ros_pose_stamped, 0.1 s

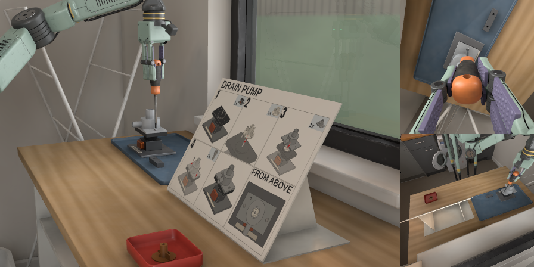R 757 -5 250, 0 0 -100, -98 -20 0, 31. Base. Camera -20 -1272 403, 58 78 -22, 80 -60 0
pose: {position: {x: 0.7568, y: -0.0048, z: 0.2496}, orientation: {x: -0.773, y: 0.634, z: -0.001, w: 0.002}}
gripper: {position: 0.0306}
base: {forward: 0.0000, left: 0.0000, turn_left: 0.000}

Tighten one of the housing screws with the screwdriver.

pose: {position: {x: 0.7566, y: -0.0034, z: 0.2506}, orientation: {x: -0.913, y: 0.408, z: -0.005, w: 0.002}}
gripper: {position: 0.0000}
